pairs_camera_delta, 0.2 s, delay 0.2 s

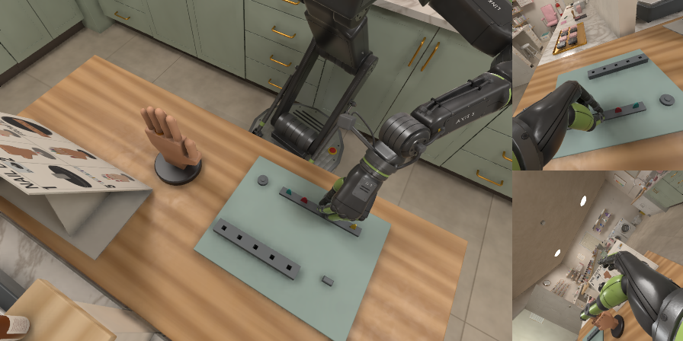R -352 -495 613, 45 69 -57, -89 36 -27, 96, tips 15 -12 123, 21 106 124, 4 106 125, -13 107 122, -28 104 102. L 147 80 645, -33 34 88, 38 -81 45, 0, tips 15 -39 124, 17 -51 125, 6 -44 66, -9 -40 59, -21 -40 53. Base. Camera 643, 1 -48 -87

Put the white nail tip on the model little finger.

R: position x=+0 y=+0 z=+0 rotation rx=-0.1 ry=+0.1 rz=+0.0 | L: position x=-4 y=-10 z=-14 thumb thumb_x=+1 thumb_y=-9 thumb_z=-3 index index_x=+1 index_y=+8 index_z=-3 middle middle_x=+0 middle_y=-1 middle_z=-3 ring ring_x=-1 ring_y=-1 ring_z=-2 little little_x=+0 little_y=-2 little_z=-3 | base forward=+0 left=+0 turn_left=+0.0
